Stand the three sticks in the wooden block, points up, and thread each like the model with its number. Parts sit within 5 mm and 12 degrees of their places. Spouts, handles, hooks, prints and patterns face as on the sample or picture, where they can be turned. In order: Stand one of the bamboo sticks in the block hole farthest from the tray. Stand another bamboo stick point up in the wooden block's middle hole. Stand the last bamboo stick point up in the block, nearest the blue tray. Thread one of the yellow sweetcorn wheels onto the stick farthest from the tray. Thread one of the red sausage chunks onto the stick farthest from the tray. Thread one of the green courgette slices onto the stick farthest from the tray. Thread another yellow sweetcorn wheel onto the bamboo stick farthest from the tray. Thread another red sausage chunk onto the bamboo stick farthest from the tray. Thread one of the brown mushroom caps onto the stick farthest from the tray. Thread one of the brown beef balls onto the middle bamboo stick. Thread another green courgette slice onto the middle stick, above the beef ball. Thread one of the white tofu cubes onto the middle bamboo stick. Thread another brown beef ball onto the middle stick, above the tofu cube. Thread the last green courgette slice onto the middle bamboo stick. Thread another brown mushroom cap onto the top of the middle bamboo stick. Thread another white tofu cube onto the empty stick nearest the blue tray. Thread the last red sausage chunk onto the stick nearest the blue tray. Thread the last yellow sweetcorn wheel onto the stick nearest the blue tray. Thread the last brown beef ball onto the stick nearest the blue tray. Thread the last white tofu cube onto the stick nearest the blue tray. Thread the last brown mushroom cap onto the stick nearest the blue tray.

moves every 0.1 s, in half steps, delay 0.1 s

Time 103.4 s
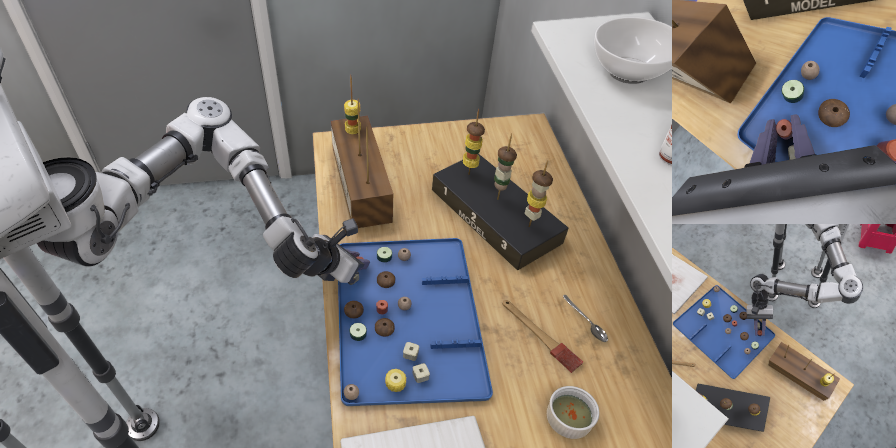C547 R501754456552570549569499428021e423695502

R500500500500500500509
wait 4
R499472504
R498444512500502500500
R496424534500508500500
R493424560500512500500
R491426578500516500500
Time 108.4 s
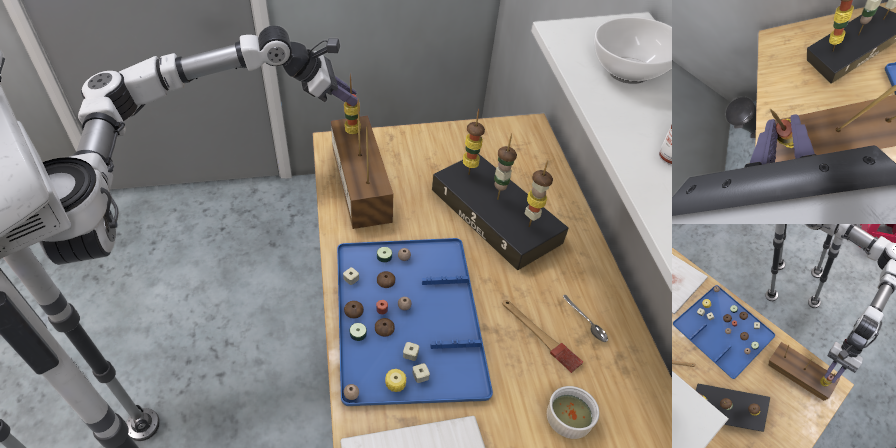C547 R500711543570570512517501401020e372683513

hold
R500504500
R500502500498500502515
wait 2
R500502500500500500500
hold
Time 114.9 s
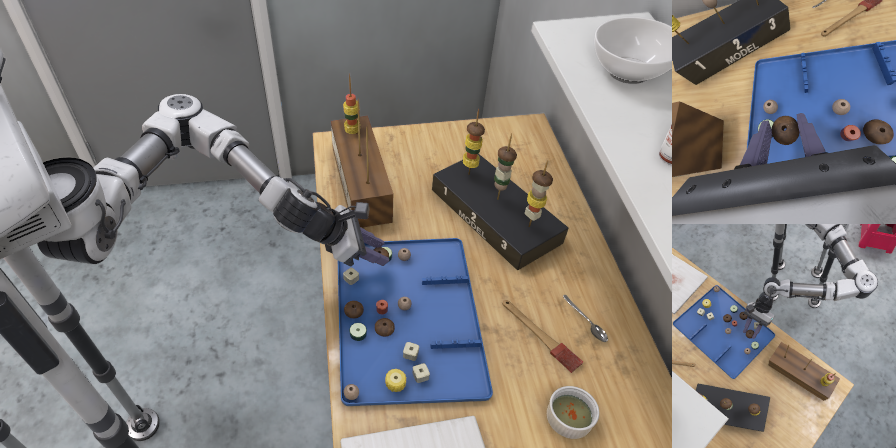C547 R510738455570570512517500401036e403694510

R459440586
R463440587e408450515
R467438589
R468438592
R470440592
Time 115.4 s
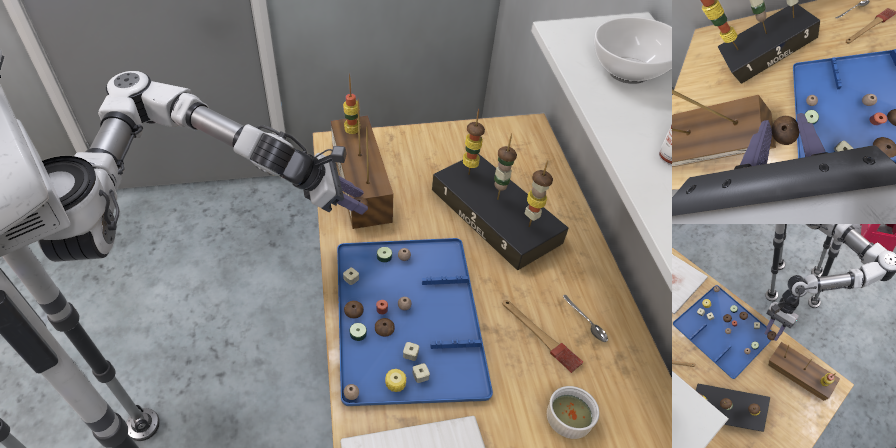C547 R500723478570570512517500401036e380682513

R474438591
R478438592
R480438592
R484438595
R486438593
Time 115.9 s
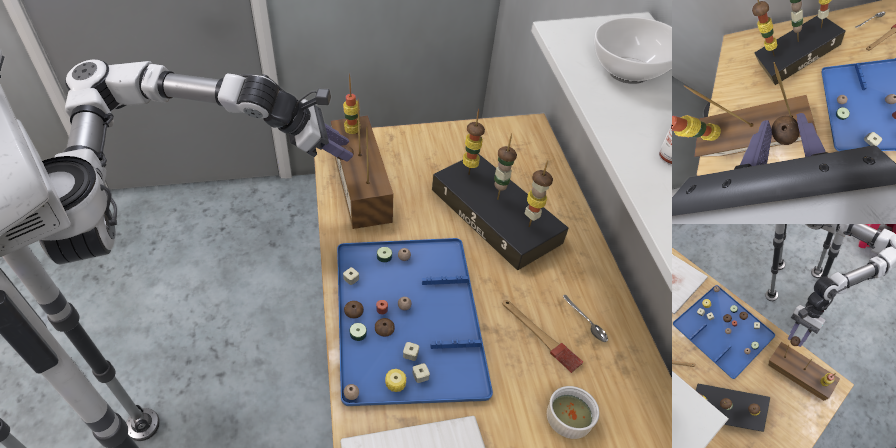C547 R494707501570570512517500401036e365675511

R488440593
R486438593
R486438593
R487442589
R492452576
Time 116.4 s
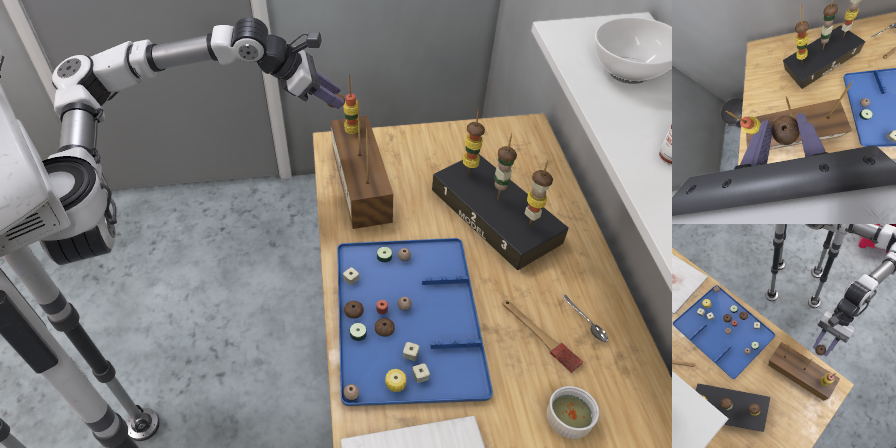C547 R491691525570570512517500401036e362672510

R493462558
R496478532
hold
R500500502
hold
R503502505
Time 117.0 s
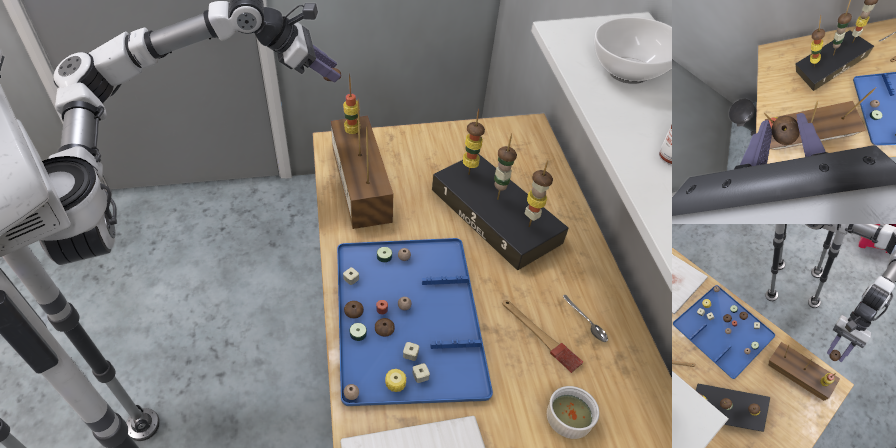C547 R490686533570570512517500401036e363671510

R519502518
R534504535
R542506547
R540512546
R527520532
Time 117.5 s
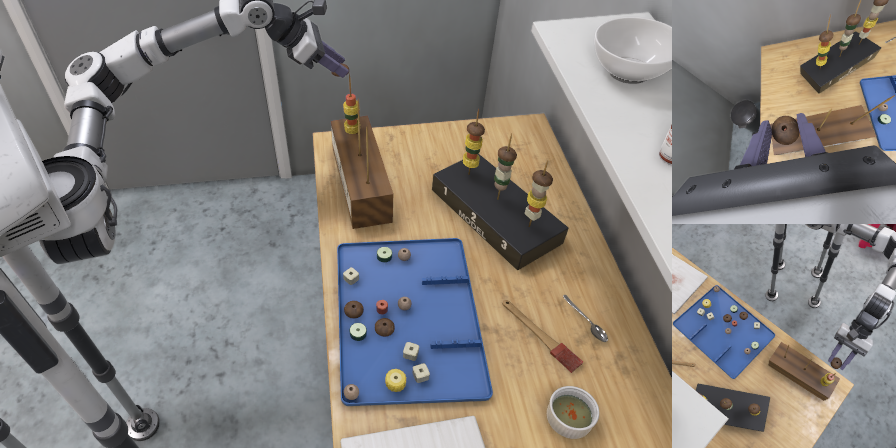C547 R496687540570570512517500401036e372672512

R513530515
R504534503
R500532500500500500512
R498522500
hold
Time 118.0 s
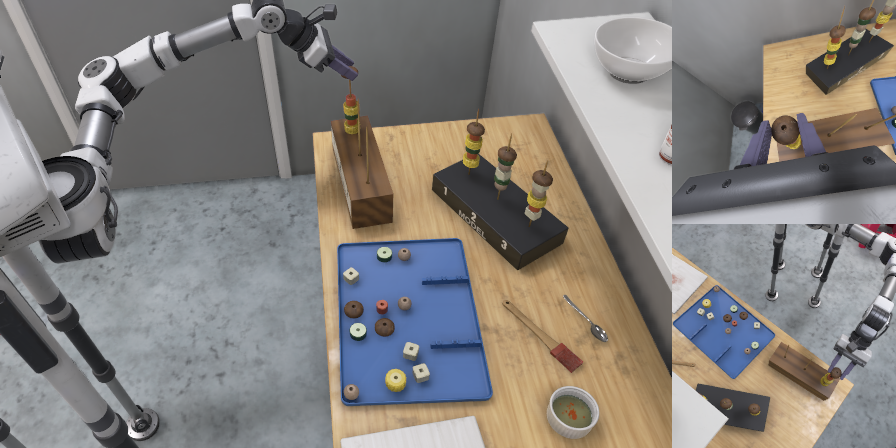C547 R499693543570570512517500401036e373676512

hold
hold
hold
hold
R500492502500500510500
R500484502498500522500
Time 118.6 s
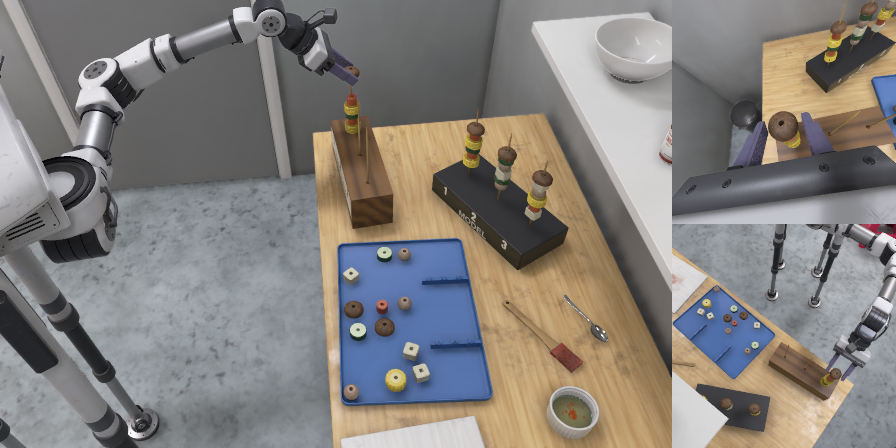C547 R499695543570571512517500401048e374675512

R500474500496500532500
R498472500493500537462
R498474502492500541500
R498484500494500542500
R500494500494500542500
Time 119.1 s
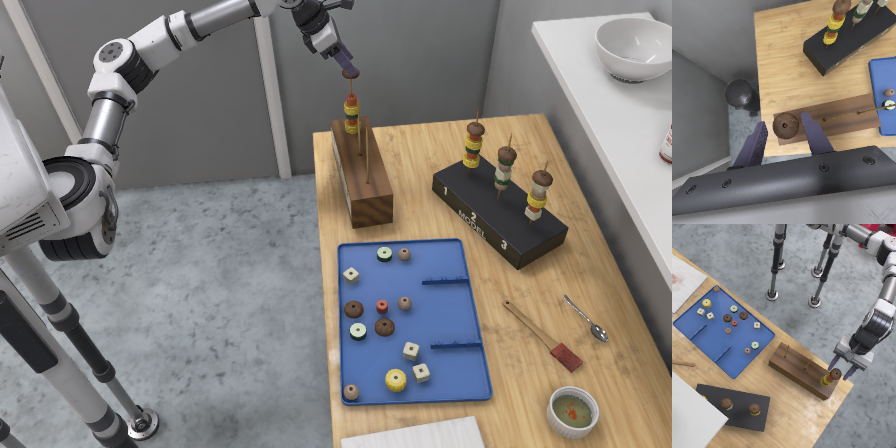C547 R498689543545589507516500401048e392660509

R500500500494500540500
R500504500494500540500
R500504500494500540500
R502504500495500536500
R502508500496500530500
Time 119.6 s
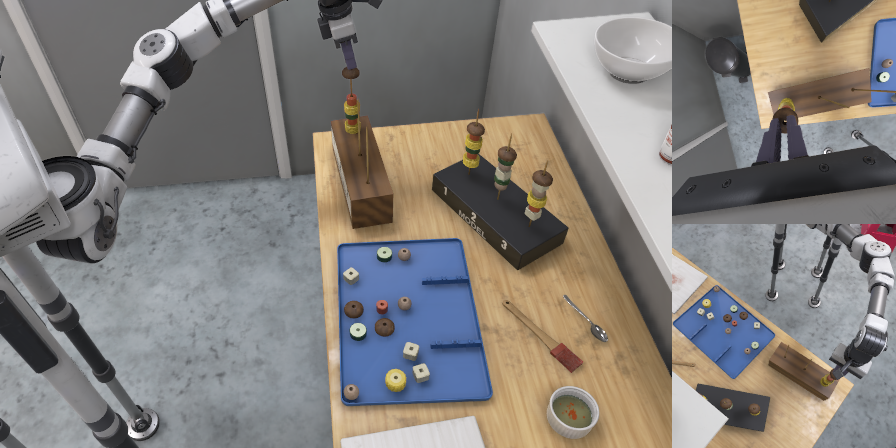C547 R498689543512599501516499401010e418656499

R500520500498498520500
R498534500
R498544502
R498552502
R500558500
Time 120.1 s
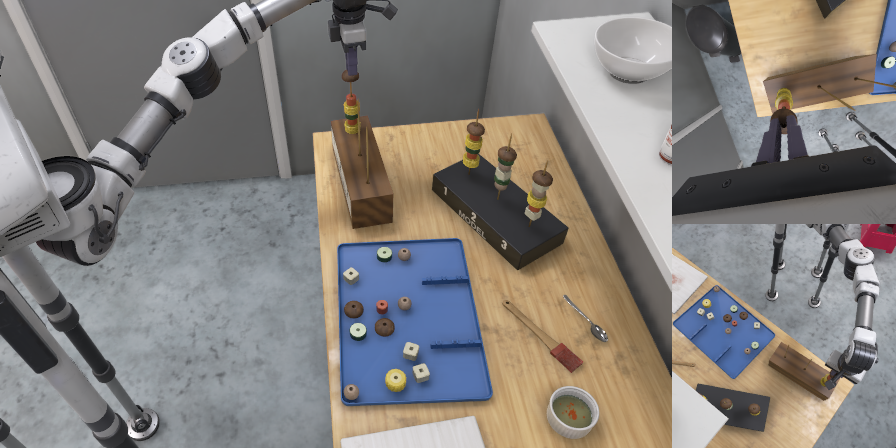C547 R498695543501600500517500401010e422659498

R500558500
R500550500
R500538500
R500524500
hold
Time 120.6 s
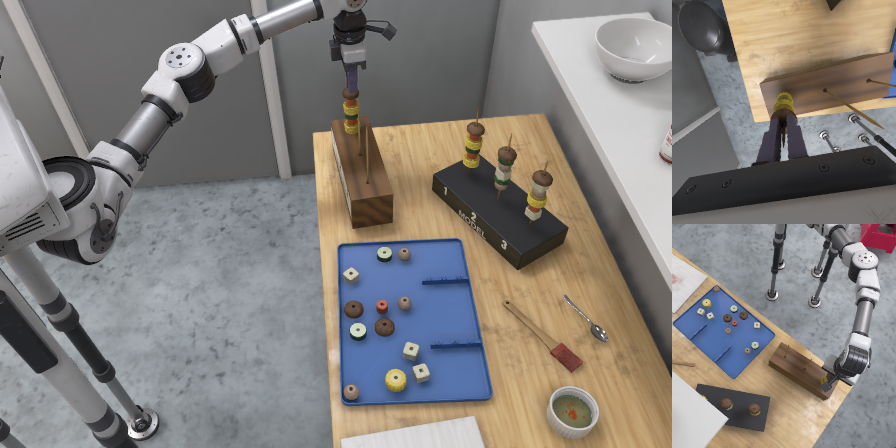C547 R498705543500600500517500401010e419663501

hold
R500500500
R496492499
R473484493
R449480478500502498529
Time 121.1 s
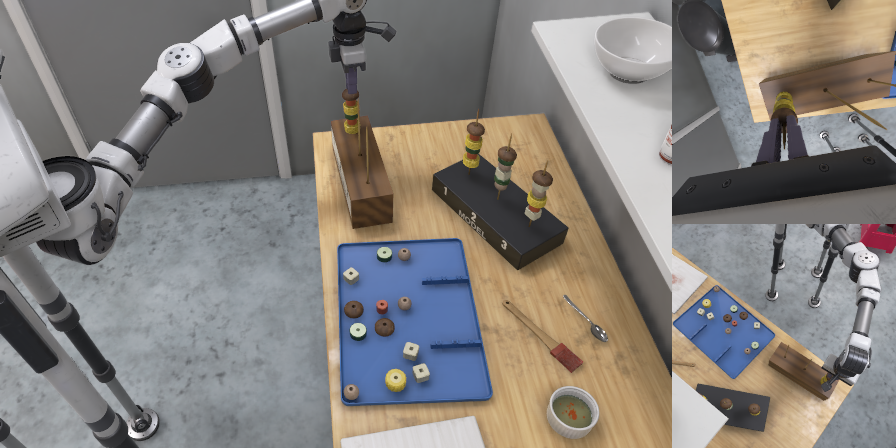C547 R496704542501600500517500401010e417662502

R453486446501500494500
R475496410502500492500
R498502385500500490500
R509504380500500488500
R515504381500500488500
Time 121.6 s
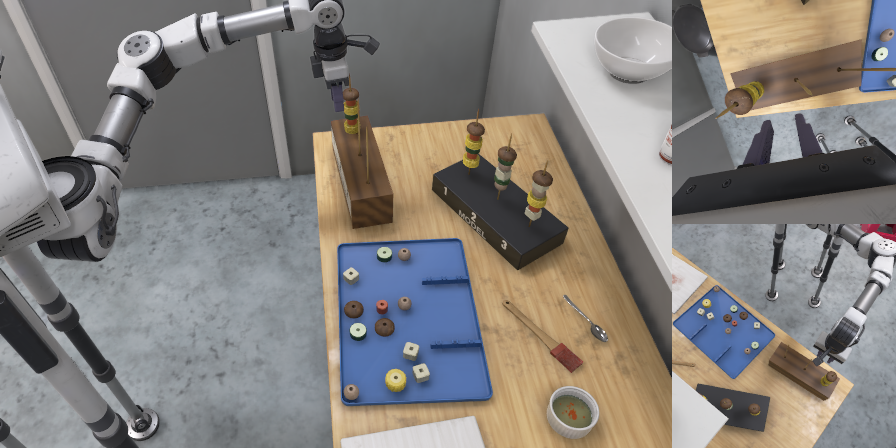C547 R491703520508600502517501401039e398658507

R517506379500500488500
R519514381501500486500
R524522385501500484500
R531534390501500482500
R537542393502500478500
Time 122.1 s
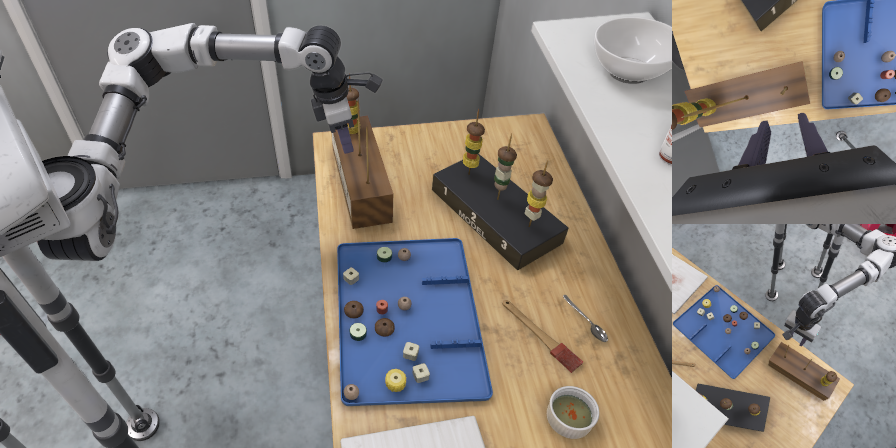C547 R497707491521598504517501401039e397657507

R538550397503500476500
R541554402503500474500
R543556404503500474500e537528497
R543556404503500474500
R541556404503500474500
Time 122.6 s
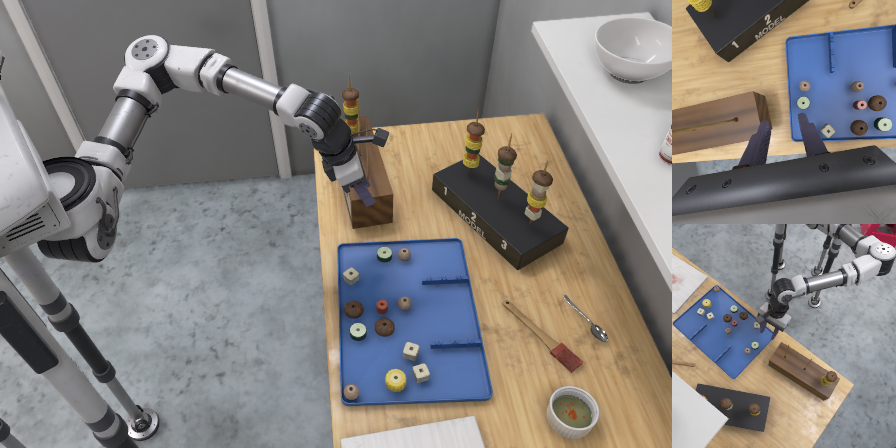C547 R507721466541591507517500401039e405663506

R541554402503502472500
R541554402503502472500
R543554404505500474500
R542554406505500474500
R540552408503500474500
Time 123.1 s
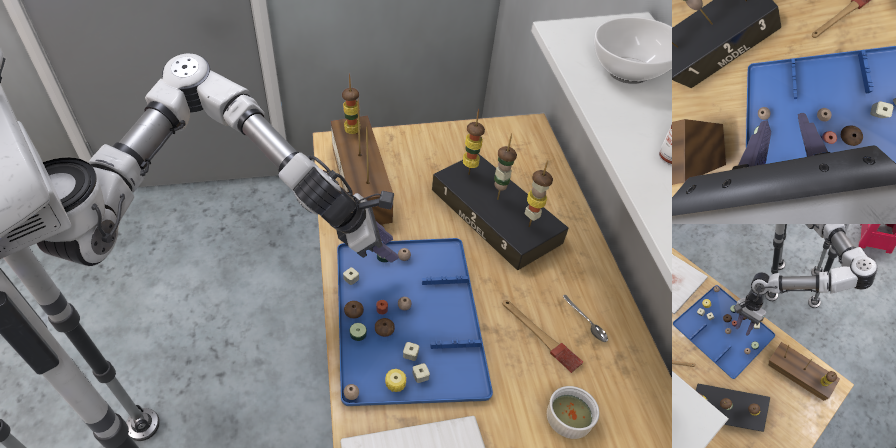C547 R518735441561579510516500401039e423672501

R534544421502500478500
R526532440503500482500
R514516468
R504506489501500496500
hold
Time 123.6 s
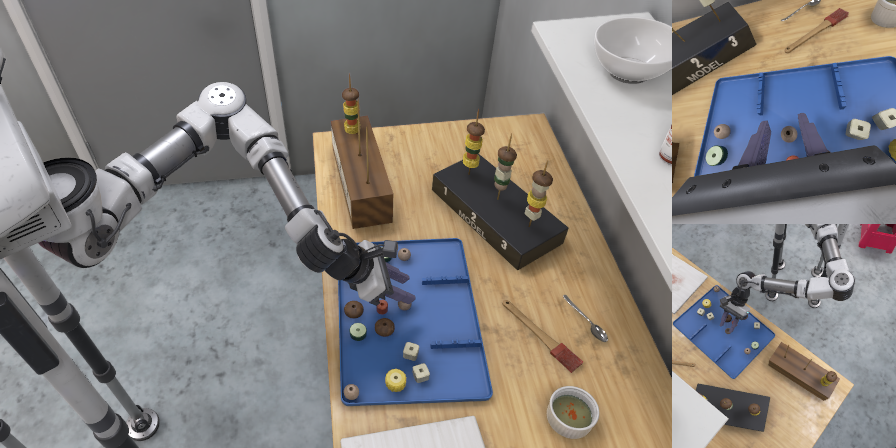C547 R524742428570570512517500401039e434681495

R500500500
R500502500
R500518500
R500534502
R500544502e505522497
R500542500
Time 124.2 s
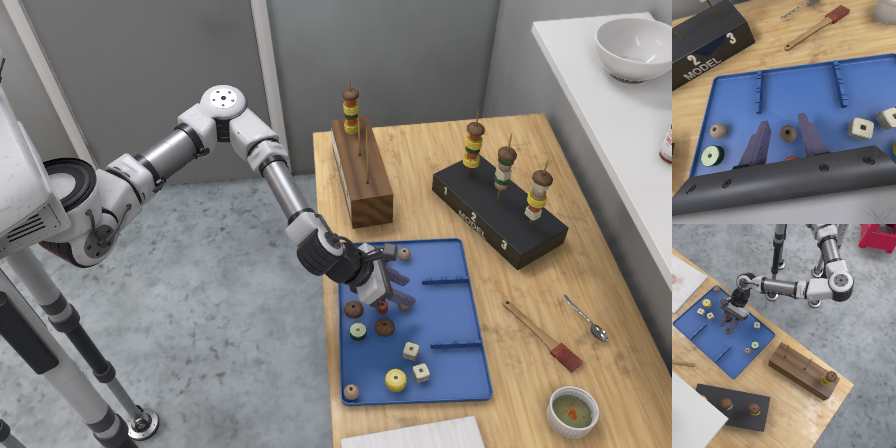C547 R524747428570570512517500401039e435685494

R500534500
R500528500
hold
hold
R500500500
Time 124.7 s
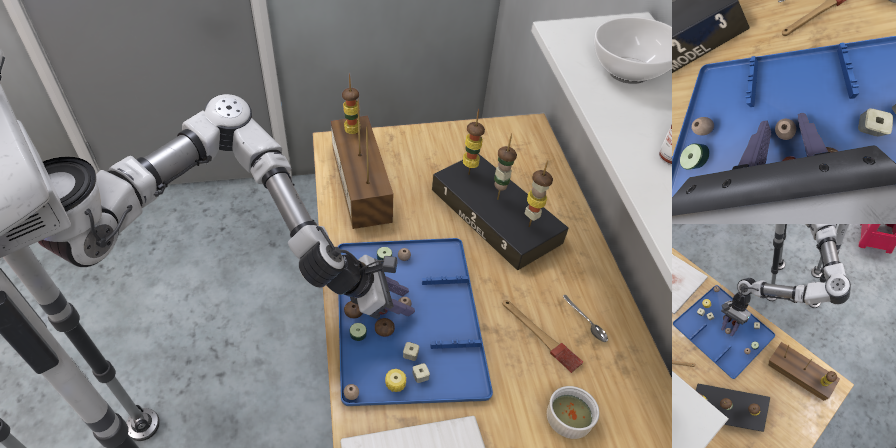C547 R524753428570570512517500401039e435688494

R500500500500500500497
hold
R500500500500500500496
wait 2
R500500500500500500497
hold
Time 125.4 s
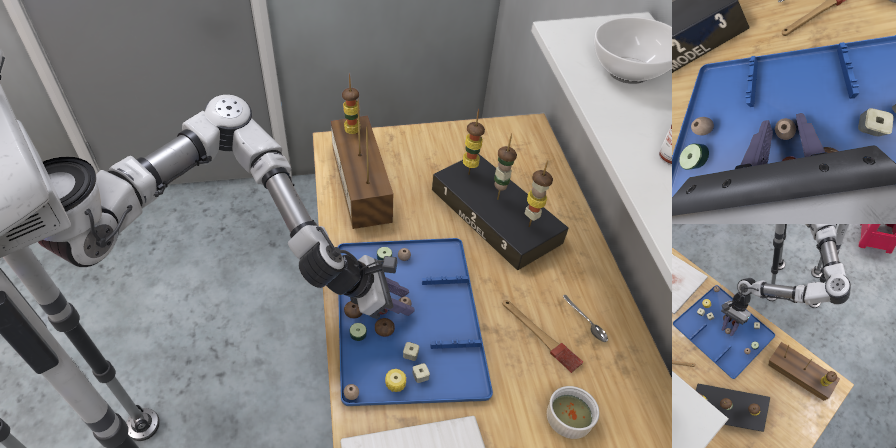C547 R524754428570570512517500401032e435688494

R500500500500500500497
hold
R500500500500500500497
hold
R500500500500500500497
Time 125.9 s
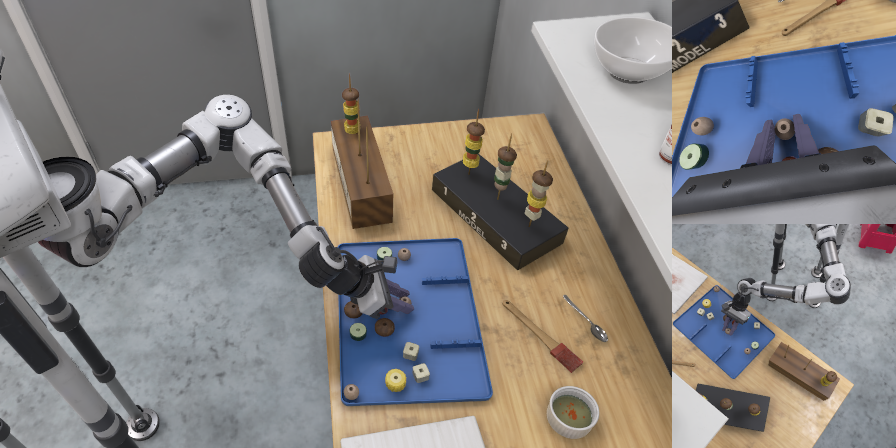C547 R524754428570570512517500401026e435688494

hold
hold
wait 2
R497472504
R494446509
R482430529e467448522
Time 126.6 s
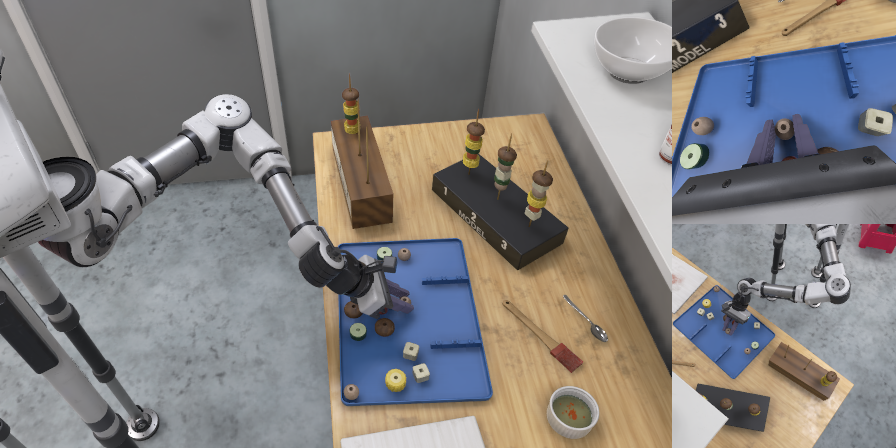C547 R524750428570570512517500401025e434685495

R470430549e445442534
R461432568e420444546
R455438575e410450544
R456442581e403448538
R458440582
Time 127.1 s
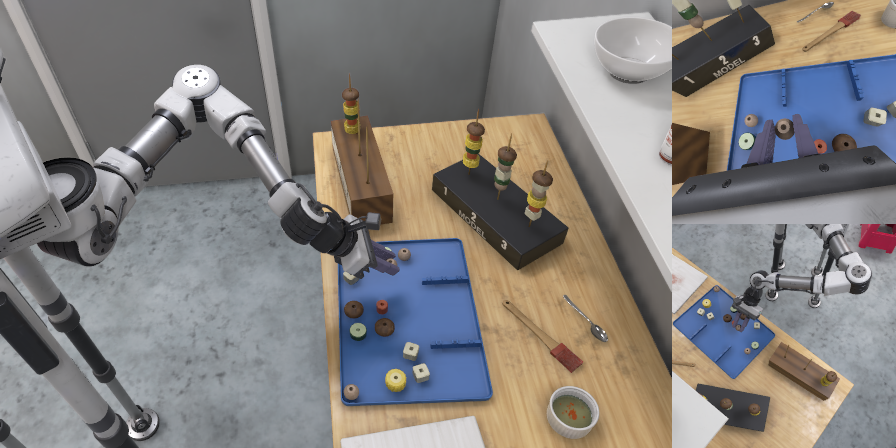C547 R515733443570570512516500401025e415671505

R460440582
R464438583
R467440585
R469438586e404456502
R473438586e411456495
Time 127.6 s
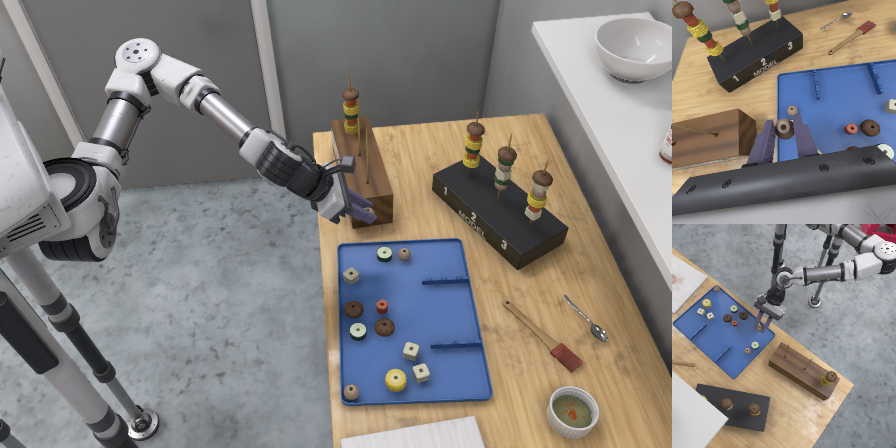C547 R505718464570570512516500401025e389661509

R475438587e418470494
R479438586e430510503
R481438588e438520504
R481438588e445510500
R481438588
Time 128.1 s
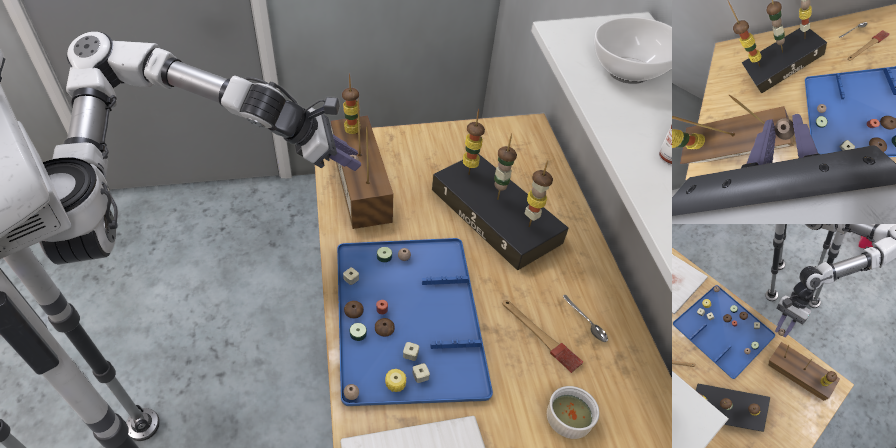C547 R499701487570570512516500401025e371659509

R483438586
R484442584
R486450571
R490462553
R494478529
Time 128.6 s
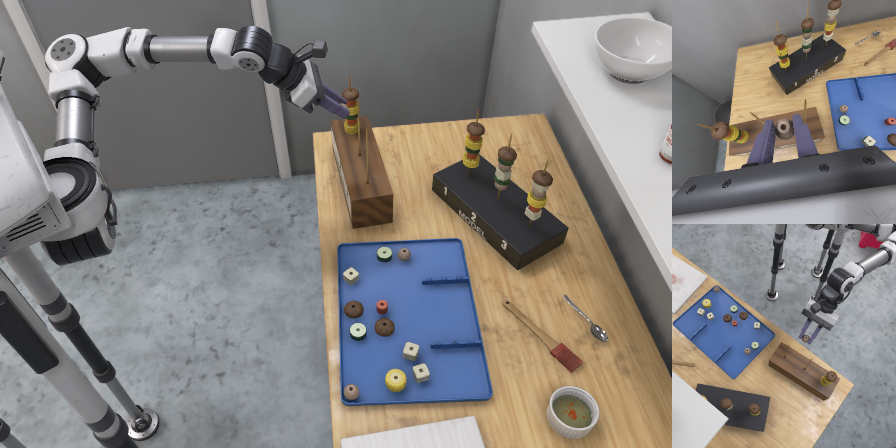C547 R494687507570570512516500401025e364659508

R498492512
hold
hold
R521502520
R539504540
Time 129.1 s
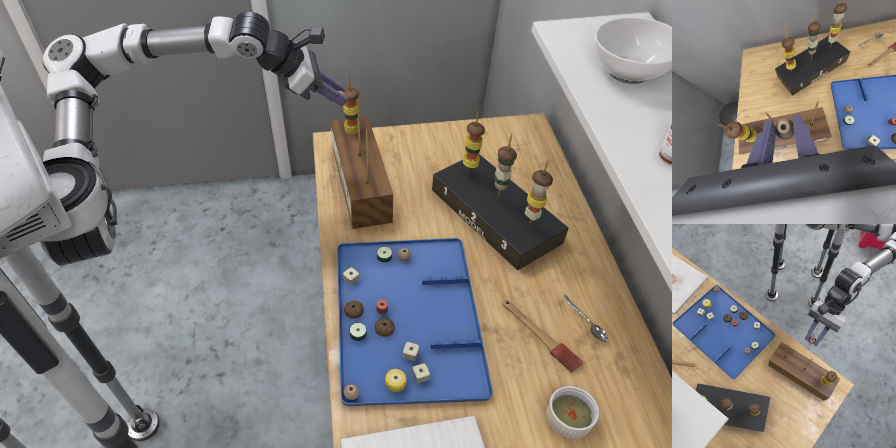C547 R494685509570570512516500401025e365660508

R547510550
R540516544
R525524529
R512532512
R504536503
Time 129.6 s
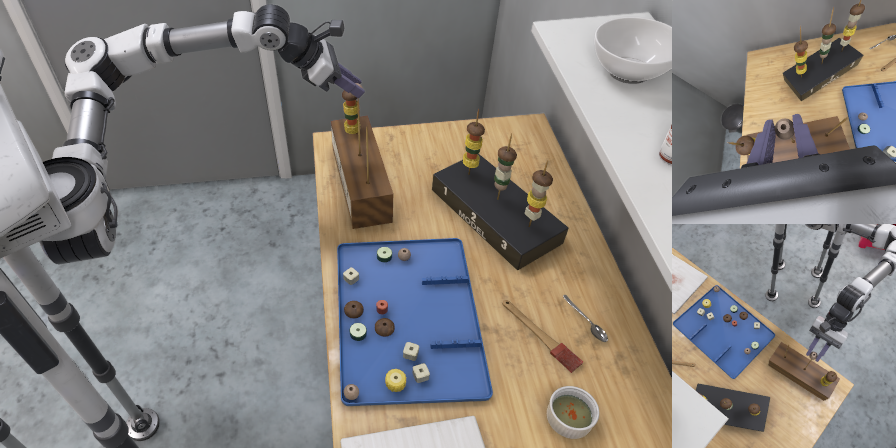C547 R503689519570570512516500401025e373664510

R500534500
R498526500
hold
hold
hold
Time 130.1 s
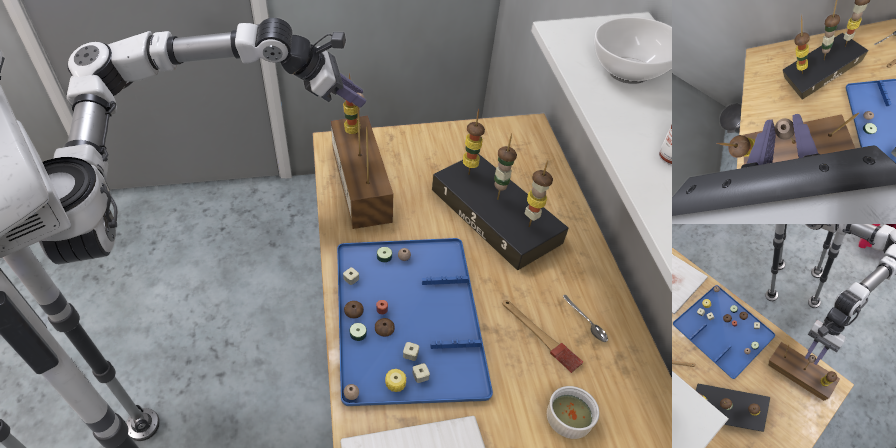C547 R503694519571570512516500401025e373665511

R500530500
R500556500
R498574502
R498576502
R498576500
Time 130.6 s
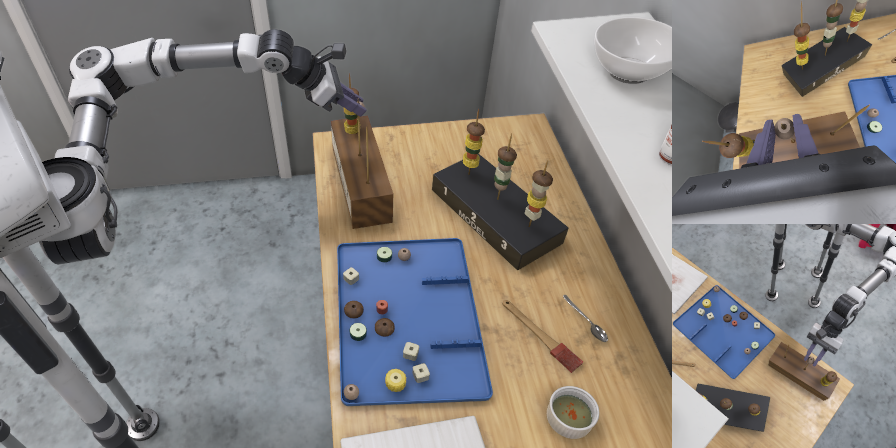C547 R503703520571570512517500401025e372671512

R500576500
R500576500
R500576500
R498576500
R498574500
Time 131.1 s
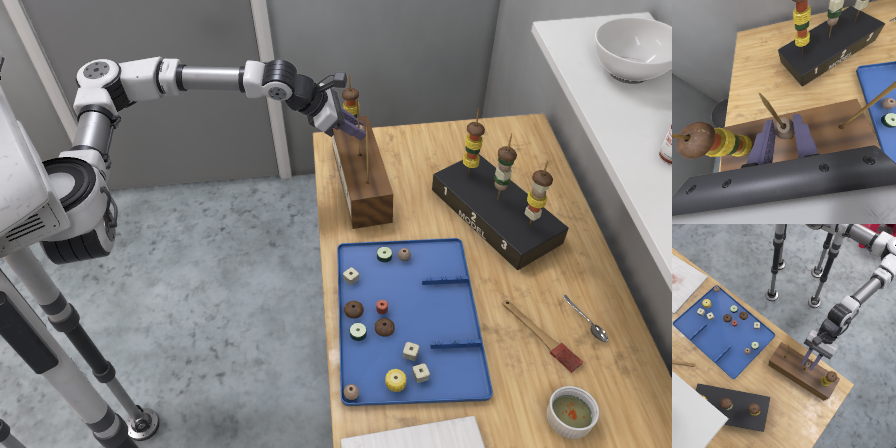C547 R503720520571570512517501401025e372679513

R500564500
R502550500
R500530500
hold
hold
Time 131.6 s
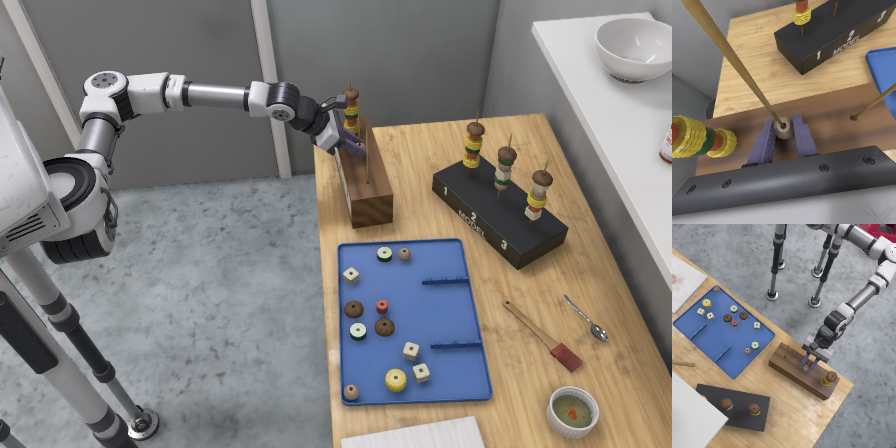C547 R503731520571570512517501401025e372683513

R500508500
R500508500500500502514
R500504500
R498500500
hold
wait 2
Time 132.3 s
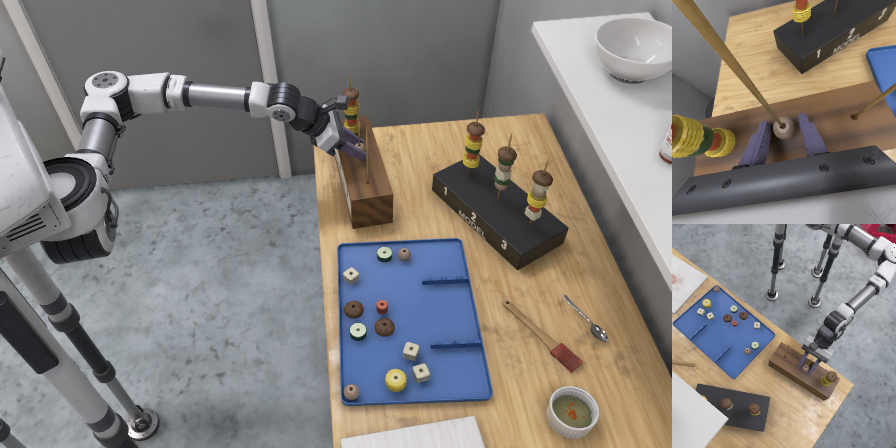C547 R503731520570570512516501401039e372683513

hold
R498482500
R498464500
R496454501
R496460501
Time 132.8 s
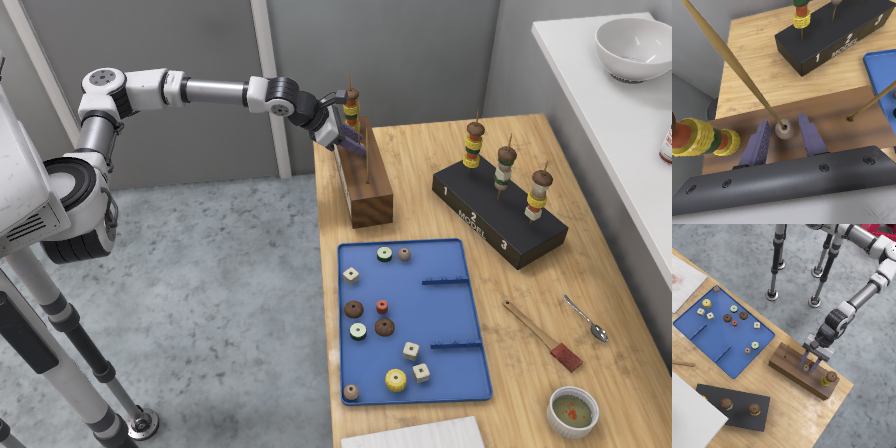C547 R503725520570570512517501401039e372680513

R498476500
hold
hold
R500502502500500500470
hold
hold
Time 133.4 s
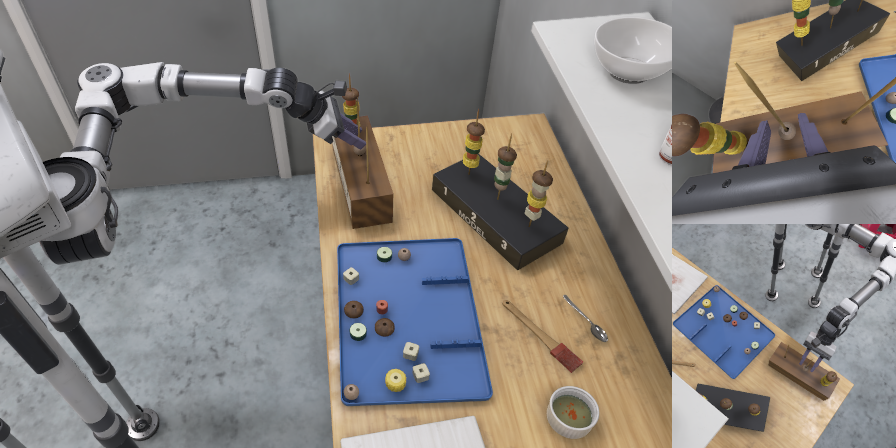C547 R502722520570570512516500401039e371679512

hold
hold
hold
R500502500
R502514500
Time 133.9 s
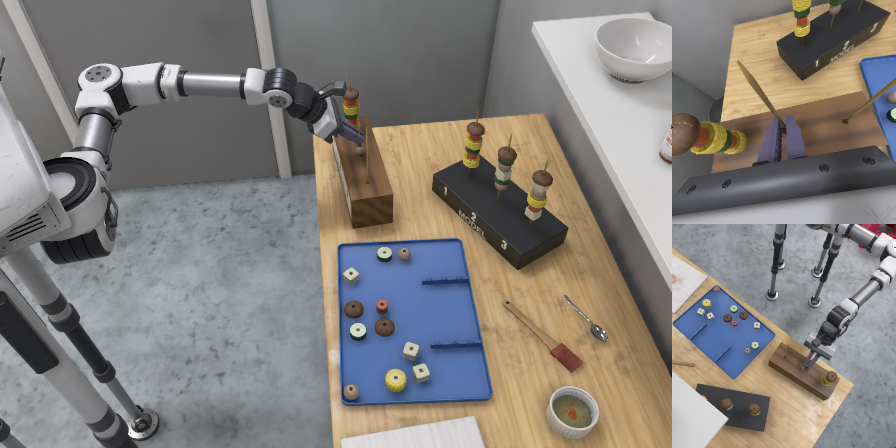C547 R502722520570570512516500401009e371679512

R506526501
R506530499
R502524498
R500520500
hold
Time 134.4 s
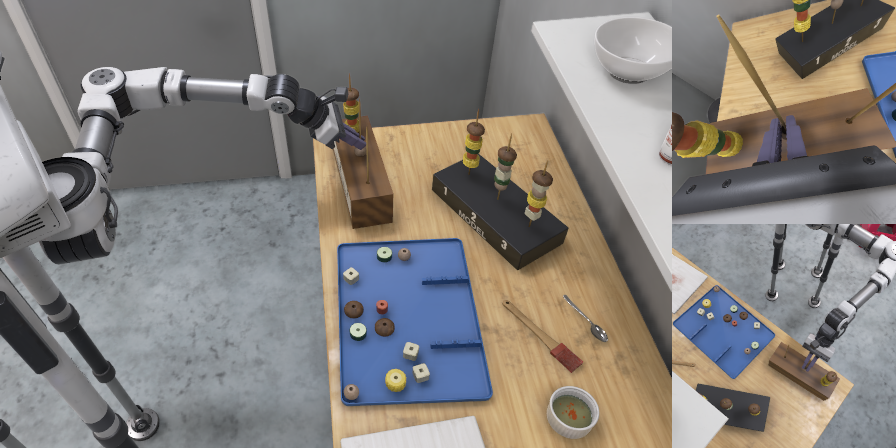C547 R503726520571570512516501401009e372681513

hold
hold
R496502499
R490490498
R471478492
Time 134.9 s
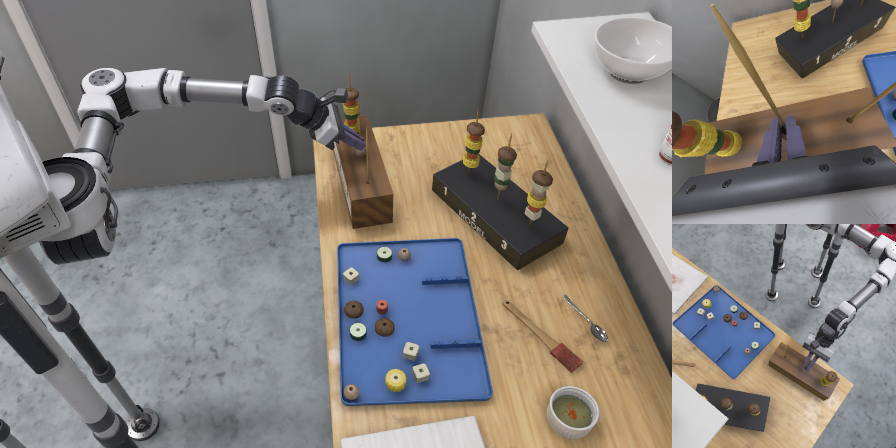C547 R503726520570570512517500401009e371681513

R457468480500498500536
R461478448
R480492415500496500500
R498508396500494500500e514486501
R507514391500494500500
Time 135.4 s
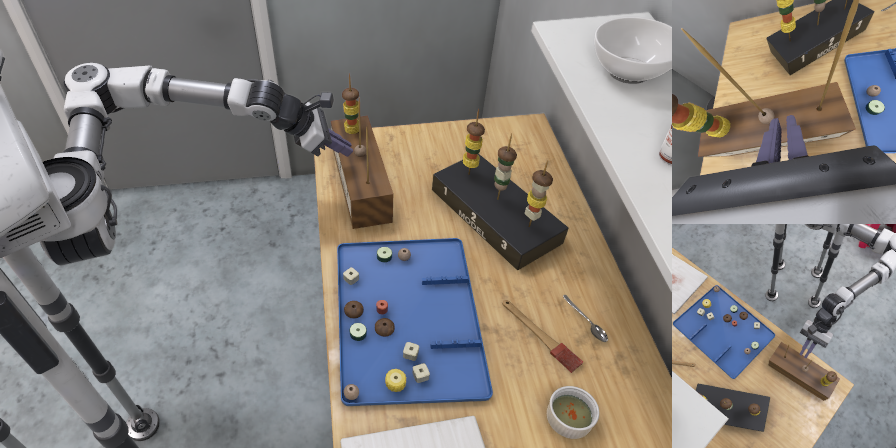C547 R496722505570570514520501402024e366677512

R509518390498494500500
R507518389498494500500
R507520391500492502500
R507522391500492502500
R507522391500492500500
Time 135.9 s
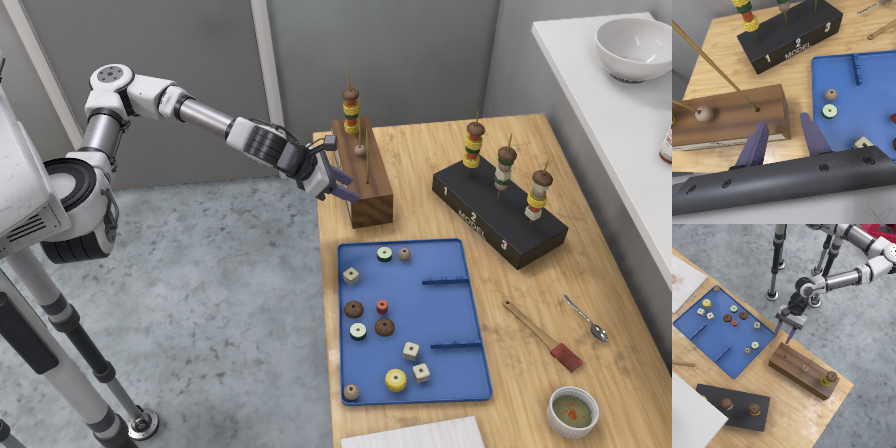C547 R498727477569570518526500403045e381681513

R504524393500492500500e593516493
R502526394500490500500
R502528394500490500500
R502526393500490500500
R500528392500490500500
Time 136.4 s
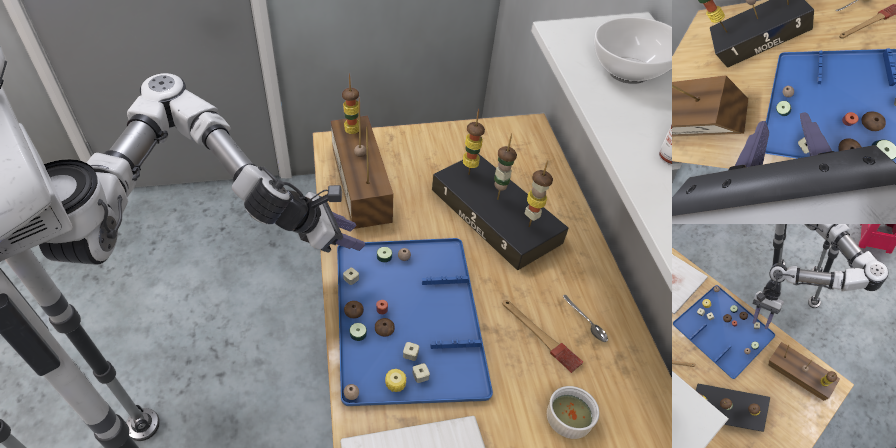C547 R499733449567570524534500406045e408686509

R500528394500488500500
R502528394500490500500
R502528394500490502500e619520423
R501528398500490502500e614484414
R500524414500492500500e597454417
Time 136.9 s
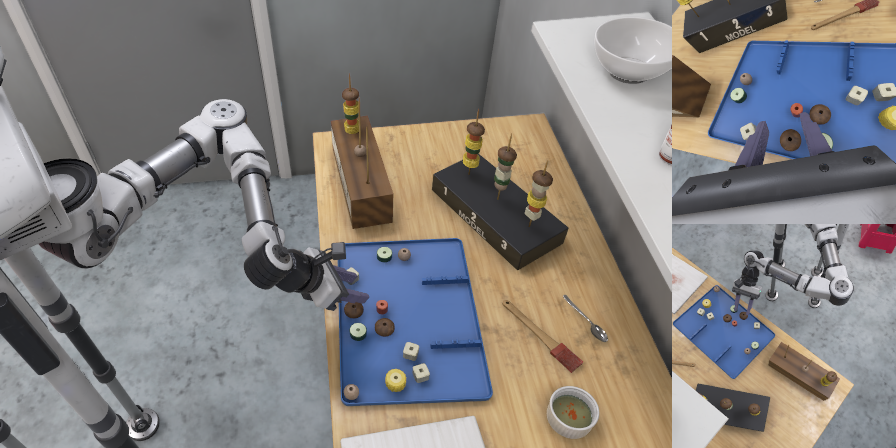C547 R500741422564570530542499409045e439691491

R502518437500494500500e570448432
R501508465500496500500e538466460
Re513486486
R500500500
hold
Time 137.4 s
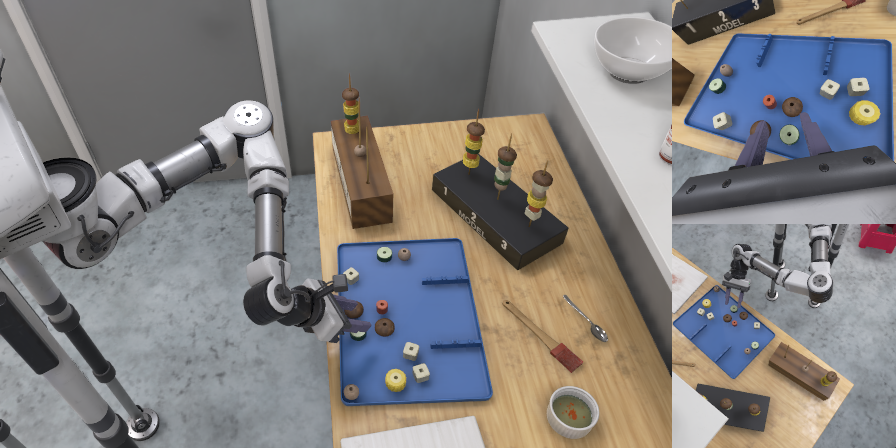C547 R500743413564570532545500411045e448684482

hold
hold
R500518500
R500536500
R500546500
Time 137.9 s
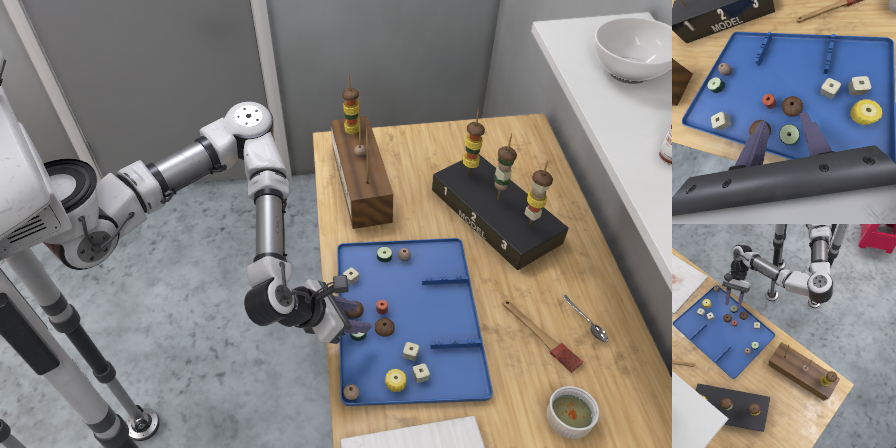C547 R500746413564570532545500411045e448685481

R500542498
R500534498
R500526500
hold
R500506500
